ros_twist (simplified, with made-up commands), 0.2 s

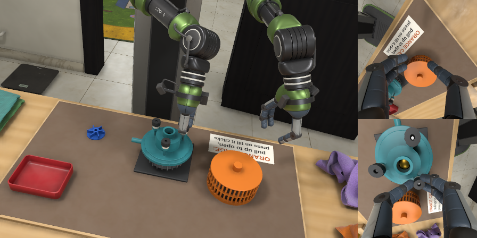R 482 6 127, -10 3 -99, -95 30 11, 13, tips 0 -15 144, 12 14 145, -12 17 146. L 537 234 170, -11 -5 -99, 91 39 -12, 41, tips 0 30 145, 12 -28 147, -12 -29 147. Base. Camera 1149 -153 740, -74 16 -65, 10 99 12

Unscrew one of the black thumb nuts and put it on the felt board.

right_twist: {linear: {x: 0.000, y: 0.000, z: 0.000}, angular: {x: -0.01, y: 0.01, z: -0.11}}
right_gripper: {position: 0.017}
right_thumb: {thumb_x: 0.000, thumb_y: -0.015, thumb_z: 0.001}
right_index: {index_x: 0.000, index_y: 0.016, index_z: 0.002}
right_middle: {middle_x: 0.000, middle_y: 0.015, middle_z: 0.001}
left_twist: {linear: {x: 0.000, y: 0.000, z: 0.000}, angular: {x: 0.00, y: 0.00, z: 0.00}}
left_gripper: {position: 0.041}
left_thumb: {thumb_x: 0.000, thumb_y: 0.000, thumb_z: 0.000}
left_index: {index_x: 0.000, index_y: 0.000, index_z: 0.000}
left_middle: {middle_x: 0.000, middle_y: 0.000, middle_z: 0.000}
cmd_vel: {linear: {x: 0.000, y: 0.000}, angular: {z: 0.00}}
